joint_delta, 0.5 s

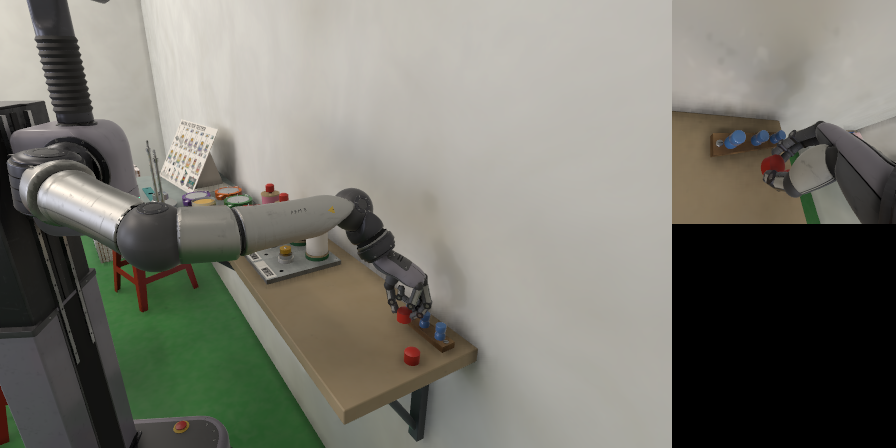R joints 82 44 95 73 -128 -68 63, 653 -247 58, 0 1 -100, 89 -45 0, 18, tips 12 22 104, 20 52 106, 5 54 105, -8 35 48. Torso joints 764. Base. Camera 491 -835 462, 7 92 -38, 100 -7 -1

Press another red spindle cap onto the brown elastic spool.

R527477520706494381571485t502520494i498489496m500490496r500501499 T503
